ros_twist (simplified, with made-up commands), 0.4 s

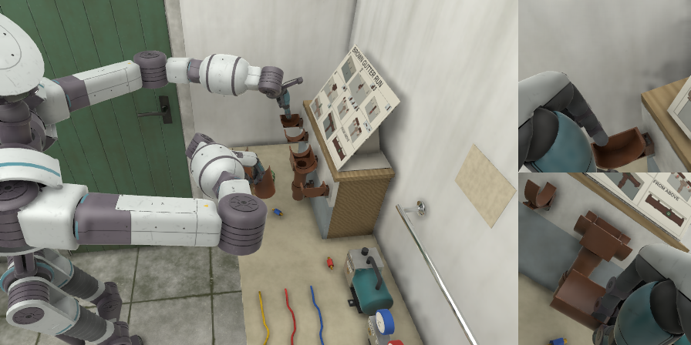R 693 2 217, 28 -10 -96, 90 -32 30, 0, tips 22 49 152, 34 67 155, 10 67 154. L 951 207 327, 30 -11 -95, -34 -94 0, 19, tips 22 -31 153, 22 -85 155, 8 -54 93. Base. Camera 239 -914 1161, 35 66 -66, 89 -45 2

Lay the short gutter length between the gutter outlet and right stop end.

right_twist: {linear: {x: 0.061, y: -0.101, z: 0.202}, angular: {x: 0.00, y: -0.02, z: 0.00}}
right_gripper: {position: 0.000}
right_thumb: {thumb_x: 0.000, thumb_y: 0.000, thumb_z: 0.000}
right_index: {index_x: 0.000, index_y: 0.000, index_z: 0.000}
right_middle: {middle_x: 0.000, middle_y: 0.000, middle_z: 0.000}
left_twist: {linear: {x: 0.000, y: 0.000, z: 0.000}, angular: {x: 0.00, y: 0.00, z: 0.00}}
left_gripper: {position: 0.019}
left_thumb: {thumb_x: 0.000, thumb_y: 0.000, thumb_z: 0.000}
left_index: {index_x: 0.000, index_y: 0.000, index_z: 0.000}
left_middle: {middle_x: 0.000, middle_y: 0.000, middle_z: 0.000}
cmd_vel: {linear: {x: 0.000, y: 0.000}, angular: {z: 0.000}}
